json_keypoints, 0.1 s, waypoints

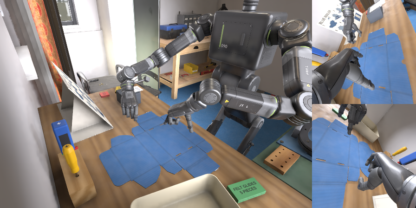R 588 -101 64, 6 16 -99, 36 92 17, 27, tips 16 18 112, 16 75 107, 6 44 74, -10 40 66, -22 39 60. L 485 89 98, 1 -2 -100, -48 88 -2, 71, tips 15 12 123, 15 -104 124, 6 -43 75, -10 -40 66, -21 -39 59. Base. Camera 897 515 553, -49 -70 -51, -82 58 0
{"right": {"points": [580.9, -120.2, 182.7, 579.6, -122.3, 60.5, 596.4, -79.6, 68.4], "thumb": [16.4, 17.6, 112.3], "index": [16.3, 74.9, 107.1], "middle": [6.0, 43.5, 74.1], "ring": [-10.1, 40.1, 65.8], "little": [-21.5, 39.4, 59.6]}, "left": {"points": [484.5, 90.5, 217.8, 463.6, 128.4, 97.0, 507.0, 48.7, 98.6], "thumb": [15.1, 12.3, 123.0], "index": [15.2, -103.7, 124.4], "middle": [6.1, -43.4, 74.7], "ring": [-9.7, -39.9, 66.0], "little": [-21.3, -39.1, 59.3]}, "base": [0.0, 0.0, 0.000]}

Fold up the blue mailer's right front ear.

{"right": {"points": [578.9, -121.7, 183.6, 577.5, -126.0, 61.0, 596.0, -79.5, 69.7], "thumb": [16.5, 15.6, 107.3], "index": [15.9, 77.8, 106.8], "middle": [6.0, 43.5, 73.7], "ring": [-10.1, 40.1, 66.8], "little": [-20.7, 39.3, 60.1]}, "left": {"points": [490.6, 86.4, 155.7, 470.4, 126.1, 35.1, 513.0, 44.5, 36.3], "thumb": [15.0, 12.0, 123.1], "index": [15.0, -105.7, 124.2], "middle": [6.1, -43.3, 74.6], "ring": [-9.8, -39.9, 66.2], "little": [-20.4, -38.2, 59.8]}, "base": [0.0, -0.1, 0.000]}
